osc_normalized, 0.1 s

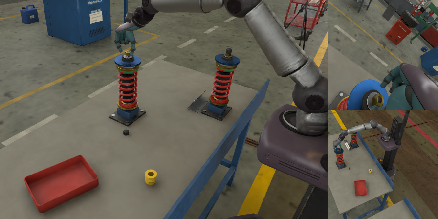R 769 9 1054, 0 0 -100, 100 2 0, 27, tips 15 14 125, 16 68 124, 7 44 71, -10 40 63, -21 40 57. Base. Camera 65 869 1502, 42 -72 -55, -84 -54 7

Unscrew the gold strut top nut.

[-0.020, -0.001, 0.003, 0.000, 0.001, 0.007, 0.69, -0.002, 0.020, -0.001, 0.000, -0.017, 0.000, 0.000, 0.000, -0.006, 0.000, 0.000, 0.000, 0.000, 0.000, 0.000, 0.000, 0.000, 0.000]
